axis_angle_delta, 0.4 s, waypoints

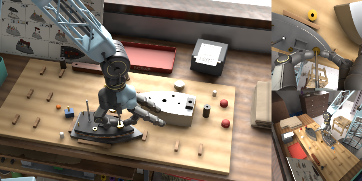R 478 -330 58, -1 -3 -100, 5 -100 3, 14, tips 0 -19 155, 30 126 155, 0 18 162, -30 129 153. Base. Camera -401 -324 1088, 71 -5 -71, -8 -100 -2

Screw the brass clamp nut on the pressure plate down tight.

position: 0.0 0.0 -0.4; rotation: -0.01 0.01 -1.00 46.2; gripper: 1.6; thumb: 0.0 -0.1 0.3; ring: 0.0 0.0 0.0
base: 0.0 0.0 0.0
